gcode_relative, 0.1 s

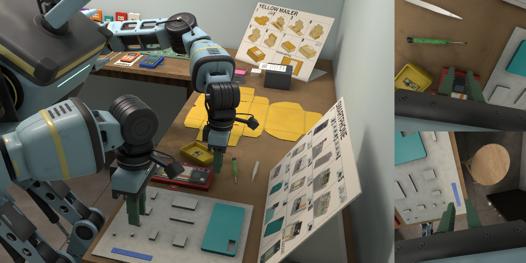R 481 -342 139, 0 0 -100, 0 -100 0, 22. L 578 10 52, 0 -1 -100, 5 -100 1, 24. Base. Camera 728 -940 676, -19 86 -48, 97 24 4

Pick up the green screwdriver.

T2 G91 G1 X5.1 Y2.1 Z-0.2 A-0.2 B0.0 C9.6 S24.7
